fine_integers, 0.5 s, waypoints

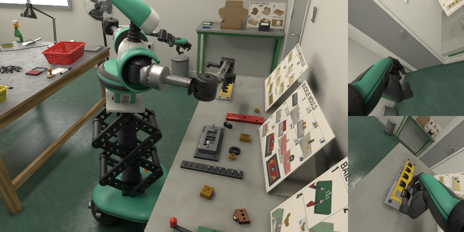R 544 -16 60, 1 1 -100, 50 87 2, 11, tips 17 29 106, 18 65 107, 6 44 65, -10 42 57, -22 41 52. L 442 468 128, 37 24 -90, -92 -4 -39, 14, tips 17 -27 106, 17 -67 108, 6 -44 74, -10 -40 66, -21 -39 60. Base. Camera -50 -1347 731, 19 84 -51, 98 -22 -1
54449,-1638,5957,8088,30244,212,1078,1745,2869,10606,1754,6460,10747,613,4433,6499,-967,4227,5733,-2178,4141,5189,44195,46821,12847,-19928,18152,-1591,1359,1706,-2665,10624,1743,-6673,10808,635,-4376,7408,-991,-4016,6604,-2113,-3879,5958,0,0,0

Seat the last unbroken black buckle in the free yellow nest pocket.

55312,-457,2822,7613,30459,117,669,1718,2965,10485,1769,6020,10586,614,4435,6490,-979,4160,5759,-2138,4096,5210,44176,46818,12849,-19926,18154,-1599,1386,1714,-2670,10624,1738,-6735,10823,635,-4386,7355,-995,-4024,6604,-2084,-3872,5960,-2,-2,0
